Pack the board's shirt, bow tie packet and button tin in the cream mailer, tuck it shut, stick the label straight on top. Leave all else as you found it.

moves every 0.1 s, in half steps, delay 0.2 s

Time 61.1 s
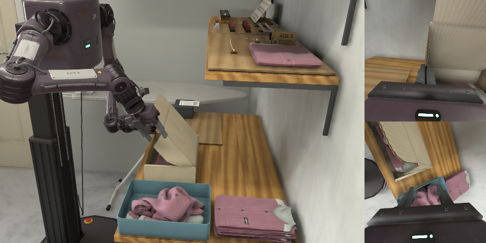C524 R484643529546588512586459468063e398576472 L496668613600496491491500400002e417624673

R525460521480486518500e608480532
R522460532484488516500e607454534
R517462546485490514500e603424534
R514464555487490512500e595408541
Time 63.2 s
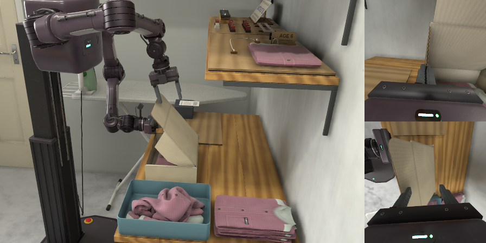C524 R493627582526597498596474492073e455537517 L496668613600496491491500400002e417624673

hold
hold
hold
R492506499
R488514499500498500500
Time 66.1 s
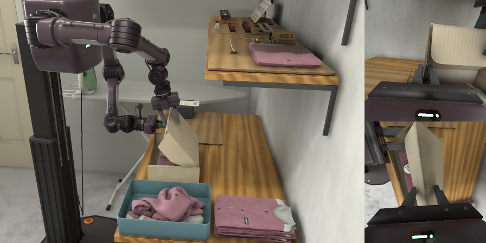C524 R494654581526597498596474493047e458551520 L496668613600495492492500400014e417624673

L435502512e441500509
R496502498500500498500 L414502522498500502510e424492521
R492510499499500492500 L417498544495500513500e422474553
R486518500498502484500 L433494568493500525500e427454585
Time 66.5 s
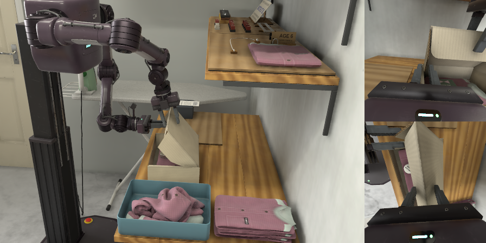C524 R494654581526597498596474493047e458551520 L486669615600496492492500400024e410624674

R480530500497502476500 L466490589488502536503e444430611
R476538501497500470500 L497488599485502542500e470412620
R476542501498500466500 L537492590487502542500e512416607
R476546501498500464500 L568502579488502538500
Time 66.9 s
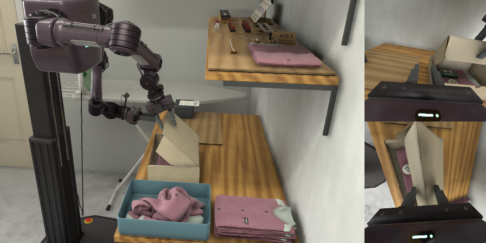C524 R491658582539592497592461493047e458554521 L474667631598517490492491401030e394614691

R480548500498500466500 L590508568488502534500
R480544500499500470511e502544536 L602512563488500532500
R480538498e499530530 L604514560490502531500
R478532499500500500520e497522510 L604512560490502533500
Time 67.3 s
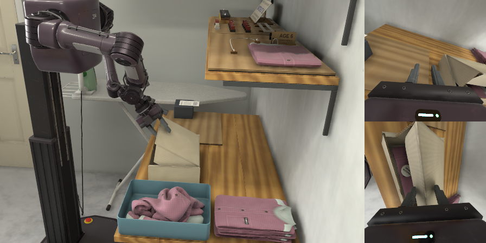C524 R486668582561579495579438494047e458563526 L491669649590542486495479402030e402597712

R480522500502500520500e491516477 L602512561490502533500
R482516498504500538509e491502459 L600512561492500533500
R480512498505500546500 L588512560500500532500
R480510498504500548500 L571510558509500529500
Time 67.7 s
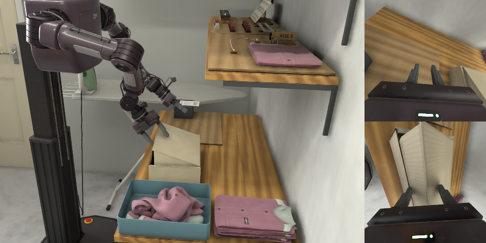C524 R482675583557582496582443494075e457568527 L514672663577561481500471404030e418583720

R478514501503500542500 L544508553527498527500
R480518500504500532500 L520504548543498523500
R484524500502500520500 L501502544557498520500
R490528499501500510500 L495498543563498519500
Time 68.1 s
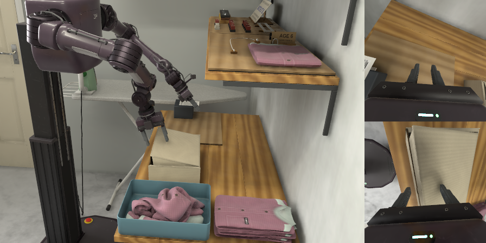C524 R479678583528596498596472493076e456568522 L529674676563578492507484401030e427583718

R492526499 L493496541565498519500
R494522499 L495496543567498518500
R496516498 L495496543567498518500
R498510498 L495494543565498519500
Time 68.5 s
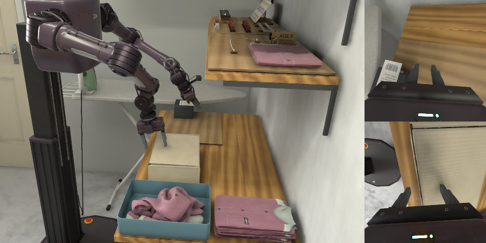C524 R477683583521598499597479493076e456571523 L529674686551580530507531405030e433588714

L495492541565498519500
R498504498 L496492537563498519500
L497496529556498516500
L496504521550498514500
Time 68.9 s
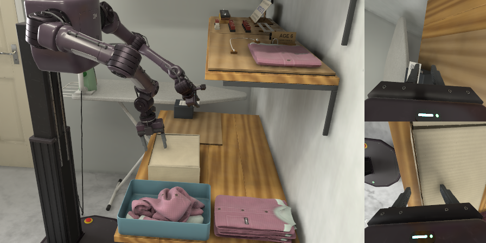C524 R477684583522598499597478493076e456572523 L528673696540563567500573432030e442594706

L495510513544500511500
L497514506535500508500
L496512502523498505500
L496508498515500504500
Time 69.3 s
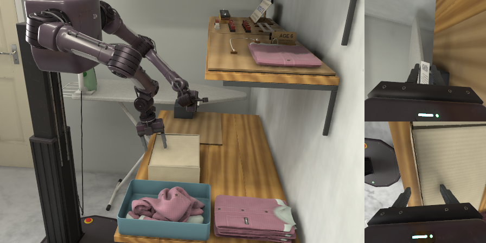C524 R477684583522598499597478493076e456572523 L528674700534538586492592462030e453596696

hold
hold
hold
hold
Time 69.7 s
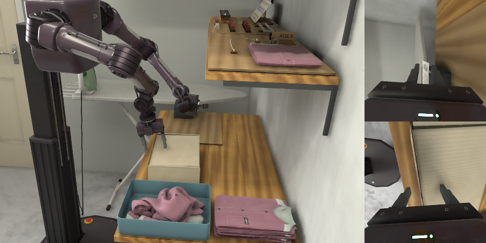C524 R477684583522598499597478493076e456572523 L528676700533531589489595471030e457598690

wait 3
L498498498
hold
hold
R498494498 L496502502506500497500
R500484498500502502492 L497508506512500497500
R503466494500506502500e504480496 L498514514519500494500
R505454489502514502482e505468487 L499516522525502489500
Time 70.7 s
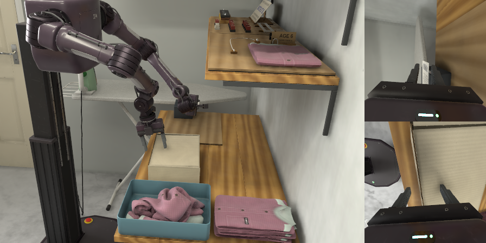C524 R477684583521598499597479493076e456572523 L528677701533529590490596472030e457598689

R514450478504528502500e500474480 L501512528523502489500
R520452467504544504490 L506508532517502494500
R528456461507556505500 L508504535512500497500
R531462456509562505490 L508500535506500497500
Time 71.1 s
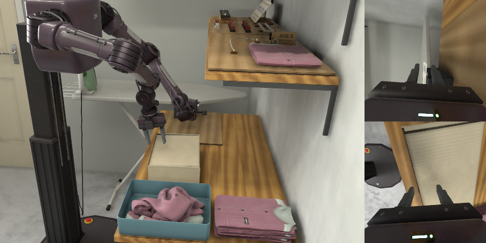C524 R479675580520598498596480481058e456567520 L528681706535512593496599488030e460602679

R533464454509564505500 L505498526504500498500
R533462454507564507490 L502498516502500498470
R533462454507564507500e492490479 L499498506
R533462454509566505490e492486479
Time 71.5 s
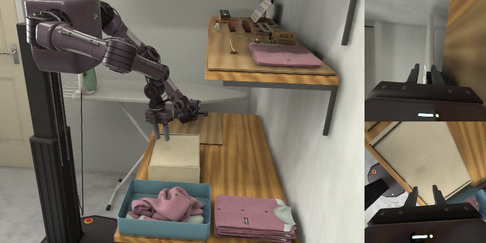C524 R486667571514599496578486439038e453565512 L531681713535505593498600495030e460604673

R531462454509564505500
R531462456507564505496
R531464458507560505500e499476492
R528466463506554503500e499472492
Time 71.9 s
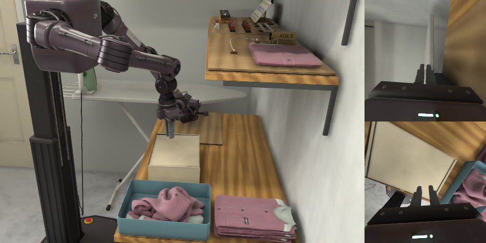C524 R494658561507600497540494408018e451563506 L531682714535505593498600495000e460605672

R519474472504540504500e497486494
R510484483504526502500
R505492491502512500500
hold
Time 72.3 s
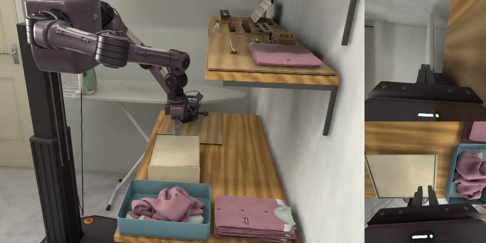C524 R500651554503600499501499400013e450559504 L531682714535505593498600495000e460605673

R496498498500500500500
hold
hold
hold
hold
